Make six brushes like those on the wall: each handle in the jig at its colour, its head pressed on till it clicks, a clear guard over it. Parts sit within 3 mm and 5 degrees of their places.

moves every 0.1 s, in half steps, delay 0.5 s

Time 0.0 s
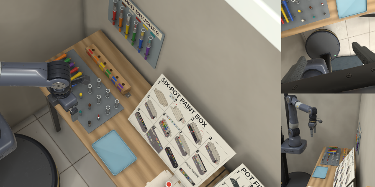C563 R464796382500600500567500425110e382718372

hold
B501497500
B505488500
B509476500
B514464500
B517455500
B520448500
B522444500
B522441500
B522442500
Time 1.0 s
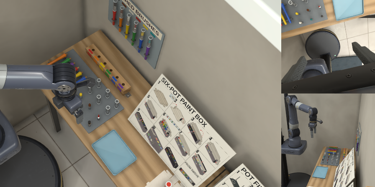C563 R470796379500600500566500425110e387718369

B520447500
B518453500
B515460500
B512470501
B507482501
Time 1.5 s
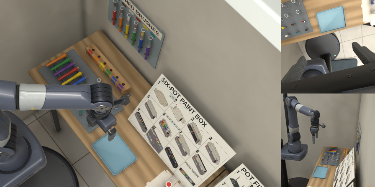C563 R499796364500600500566500425110e415718355

hold
hold
hold
hold
hold
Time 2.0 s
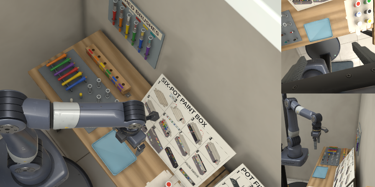C563 R521796353499600500567500425110e438718344

hold
R499500502500500500460
R492508516499500502460
R483516532497500503460
R477526549496500505460
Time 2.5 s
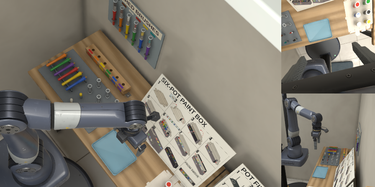C563 R520796353500600500567500425110e439718343

R470532561495500507460
R463538574493500508460
R459544585493500508460
R457546589495500509460
R457546591494502510500
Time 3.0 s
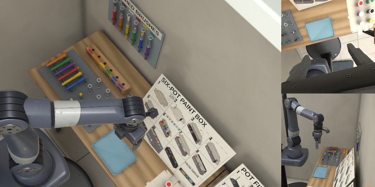C563 R518798358498600498567500425084e439718343

R457546591494502510500
R457546591494500510500
R457546591494500510500
R459544589493500508500
R457546591495500509500
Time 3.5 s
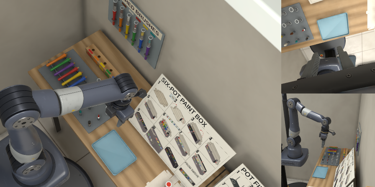C563 R508810380491599491566500425039e444719347

R457546591494502510500
R457544589494502510500
R457544589495500509500
R457544589495500509500
R457544589494500510500
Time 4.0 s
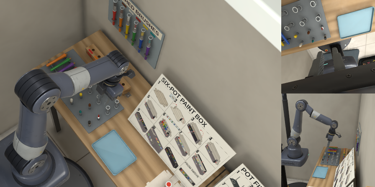C563 R496822405482597483566499425022e454722361

R457544589494500510500
R457546589494502510500
R456546588494502510500
R456544586493500508500
R462538577495500509500
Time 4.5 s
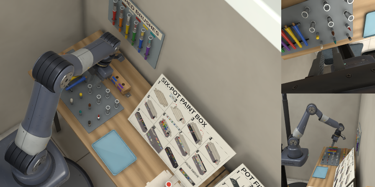C563 R484835429474594476566499425022e461731382

R469532565495500507500
R476524551498500506500
R480518535499500504500
R489508517499502502500
hold
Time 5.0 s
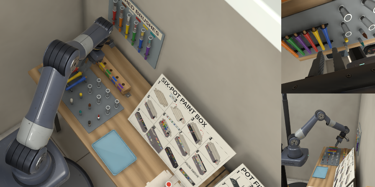C563 R472848454466589469566499424022e463749404

R501498498
hold
R501500498
R496508494
R491518490
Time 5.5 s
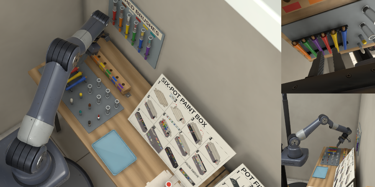C563 R467853465462587467565499424022e462761415

R482532487
R476544484
R475548482502502501500
R476548480
R477544483
R478540485
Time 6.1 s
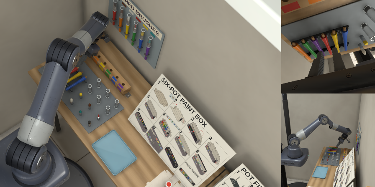C563 R466855464462587467565500424022e462761415

R485528488
R493514491
R498506495
hold
hold
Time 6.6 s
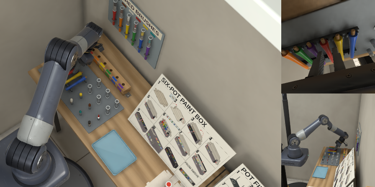C563 R460868460462587468564500423022e460763417

R501496498500500500478
hold
hold
hold
hold
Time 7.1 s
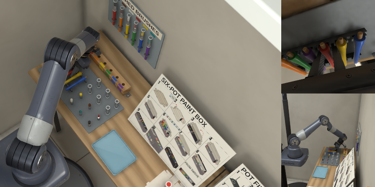C563 R457873458462587468564500423022e460765418

R499486497
R501472498
R504452501505502493500
R509440510509502486500
R513444518516502480500
R516458521519504473500
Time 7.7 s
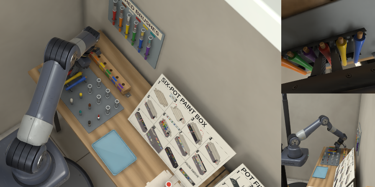C563 R457873458462587468564500424014e460765418

R517468524520504471500
R519476524520504471500
R520480525522506470500
R519480522522504472500
R519480522520504471500
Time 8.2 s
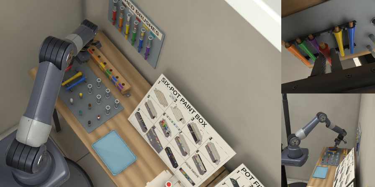C563 R459861461470592475563500423014e457755412

R519482524520504471500
R519484524522504470500
R519482522522504470500
R521480523520504471500
R520480525520504471500
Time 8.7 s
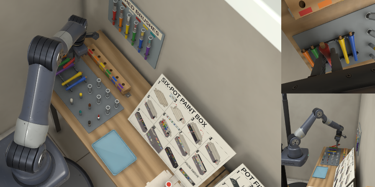C563 R464854468496600494560498420014e450745405

R519480522522506472500
R519480522522504470500
R519478522520504469500
R519478524520504471500
R518478520521504474500
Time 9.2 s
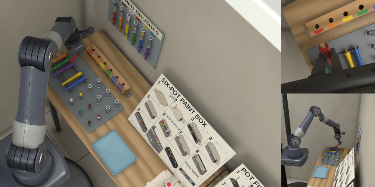C563 R470850475524596513556497417014e445741402

R515480516518504475500
R510484512513504482500
R507490509509502488500
hold
hold
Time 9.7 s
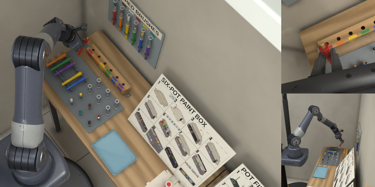C563 R475845482549582529552499415014e440740402

hold
hold
hold
R502498494
hold
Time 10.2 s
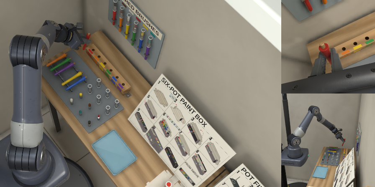C563 R477842486561571536550500414014e438742403

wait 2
R504498500502500494500
R511500504506500490500
R520506510511500483500
R527510513514500475500
R525514512514498475500
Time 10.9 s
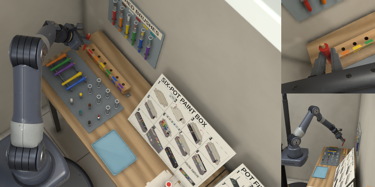C563 R477842485561571536550500414014e438741403

R522518510512498479500
R513522505509500488500
R506524502504500495500
R501522498
R501522498
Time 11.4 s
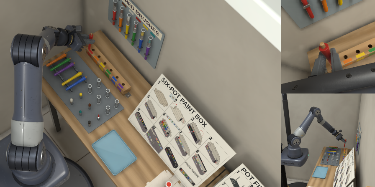C563 R482843488570558541551500414014e438745407

R501528498
R501532498
R500532496
R500526496
R499516497
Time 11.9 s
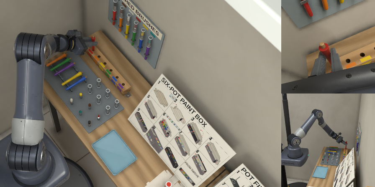C563 R484850489574550544551500414014e438752413

R501504498
hold
hold
R501498498500500500510
R501498498500500500508
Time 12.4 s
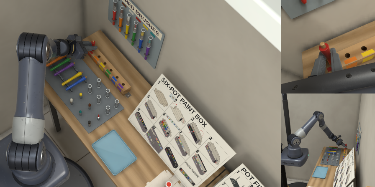C563 R484858489574551544551500414014e438757417

hold
hold
R494494493
R483488487
R470482482499500504500
R458480480491498512500
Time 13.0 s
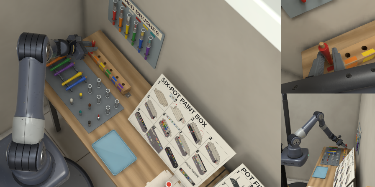C563 R485858489574551544551500414022e438758417

R455488478486498520500
R463498484481498527500
R470508489478498530500
R472510494477496532500
R472510494477496532500
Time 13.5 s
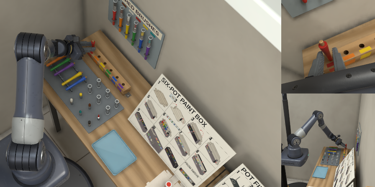C563 R481856487574552544551500414022e436755415

R473508492477496532500
R473510492477496532500
R474510494477498532500
R474510494477498532500
R472508494479496533500
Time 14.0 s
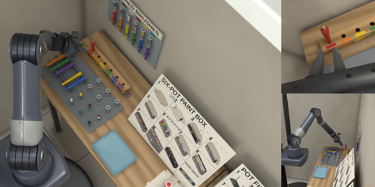C563 R471856484557575534554497416022e436748409

R473508492479496533500
R473508492479496533500
R473506492477496532500
R472504494477496532500
R475506493479496533500
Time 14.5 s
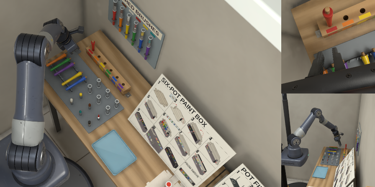C563 R464859483532593517556496418022e440748410

R477504493479496533500
R475502493478498530500
R475502493478498530500
R475502493480496531500
R478502491480496529500
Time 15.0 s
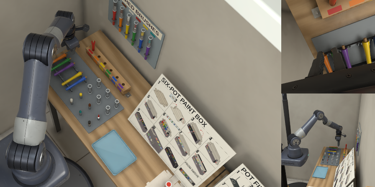C563 R456861481502600497560497420022e445754414

R483500494483498523500
R489500496488498515500
R493500495495500509500
R495498496499500504500
hold
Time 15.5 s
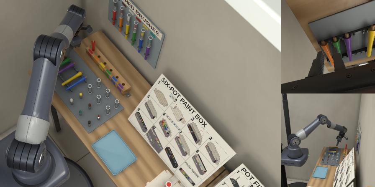C563 R450862480473594477563499423022e450766421

hold
hold
R496510494
R489522489
R485534484
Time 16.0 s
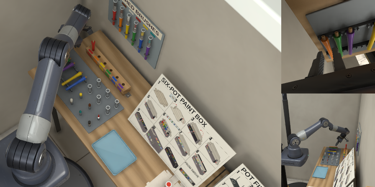C563 R447863480462587468564500423022e453774424

R481540482
R484532485
R491518490
R498506495
hold
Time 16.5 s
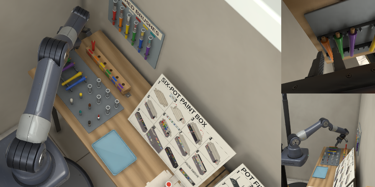C563 R445866478462587468564500424022e452774425

hold
R501498498500500500478
hold
hold
hold
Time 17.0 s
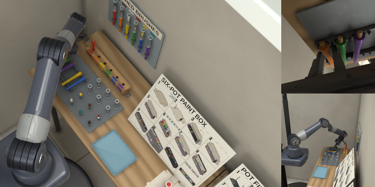C563 R442872476462587468564500424022e451775425

hold
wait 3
R499492497
R499480497
R503462497503500497500
R514442497508502490500
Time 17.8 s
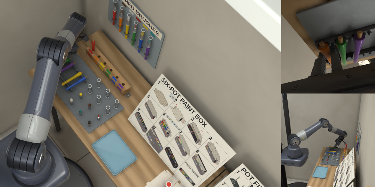C563 R442872476462587468564500424014e451775425

R524438499513502483500
R533448498516502476500
R537464499519504473500
R539472500520504471500
R539478498520504469500
R541482499522504470500
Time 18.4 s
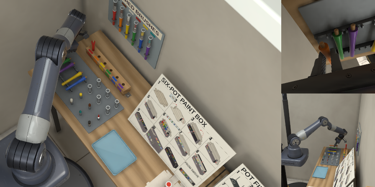C563 R444865476464589471564500423014e450768422

R540484501522504472500
R540484501520504471500
R539482498520504469500
R541482499522504470500
R541482499522504472500
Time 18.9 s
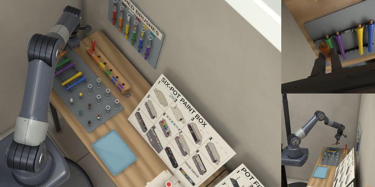C563 R454855476488598488561498421014e448753413

R541480499520504471500
R539480498520504471500
R539480498520506469500
R541478499520506469500
R541478499522504472500
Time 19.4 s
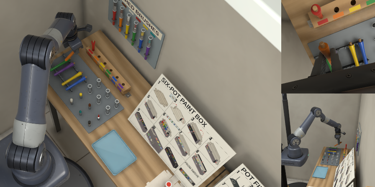C563 R465851476515599507558497418014e445743405

R539480498522504472500
R536480497519504473500
R527482497515502478500
R520486497510502485500
R511490498505502491500
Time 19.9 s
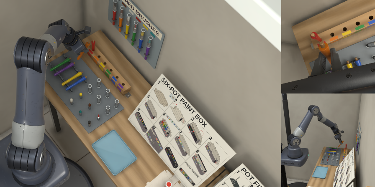C563 R476846477542587524554498416014e442739399

hold
hold
hold
R506500500504500495500
R513502505506500490500
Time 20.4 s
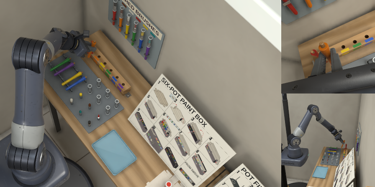C563 R484842476559572535551500414014e442738398

R521506508511500483500
R527510513516500476500
R527514514516500476500
R521518512512500479500
R512522507509500488500
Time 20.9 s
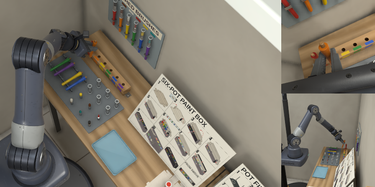C563 R485842477562569537551500414014e442738399

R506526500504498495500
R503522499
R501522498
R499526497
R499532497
